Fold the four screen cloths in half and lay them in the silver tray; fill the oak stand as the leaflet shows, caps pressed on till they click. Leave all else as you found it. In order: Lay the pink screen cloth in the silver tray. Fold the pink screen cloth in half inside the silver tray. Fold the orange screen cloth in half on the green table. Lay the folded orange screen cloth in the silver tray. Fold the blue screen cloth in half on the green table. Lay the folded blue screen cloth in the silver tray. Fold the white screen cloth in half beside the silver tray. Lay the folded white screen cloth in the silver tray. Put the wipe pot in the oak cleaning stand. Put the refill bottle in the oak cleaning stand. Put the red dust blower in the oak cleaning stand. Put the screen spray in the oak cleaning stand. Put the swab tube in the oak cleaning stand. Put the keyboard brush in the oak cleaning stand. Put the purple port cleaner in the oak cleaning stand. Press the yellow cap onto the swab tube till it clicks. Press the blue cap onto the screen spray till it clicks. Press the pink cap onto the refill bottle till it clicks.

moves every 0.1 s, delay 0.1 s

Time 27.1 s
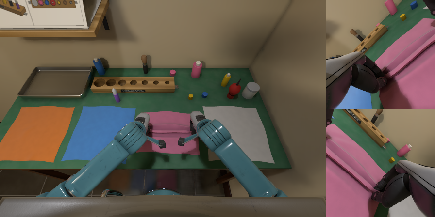C558 R530648316500600502500498600000t515530623i520542623m504543623e576611234 L481648314500600502500502400000t516455621i518441625m504445624e426611240 E500557

R500487501501500500500 L500486500501500500500
R500484501 L500484500m501509496
R500482502 L500483501t501474486
R500483502 L500483500
R500483502501500500500 L500483500501500500500
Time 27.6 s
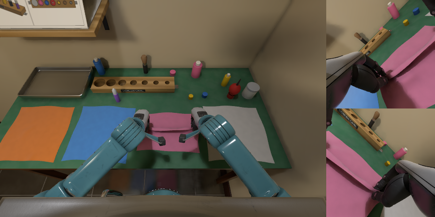C558 R530640316500600503500497600000t515530623i520543623m504543624e576611236 L481640314500600503500503400000t519455622i523442625m505448623e426611241 E500557

R500483501 L500483501m500507496
R500483502502500500500 L500483501502500500500i497524489
R500482503503500500500 L500483502503500500500
R500481503504500500500 L500482502504500501500t501473485
R500480503505500500500 L500480503505500501500
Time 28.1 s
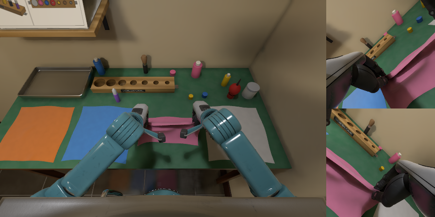C558 R530630317500600507500493600000t515530623i520543623m504543624e575610238 L481631315501600507500507400000t518455622i521441625m504448623e427611243 E500557

R500480504506500500500 L500479504505500500500
R500480504506500500500 L500480504506500500500e499498507
R500480504506500500500 L500480504506499500500e498498507
R500481504506500500500 L500482504506500500500e500499506
R500483504506500500500e503499506 L500483504506500500500e501499505
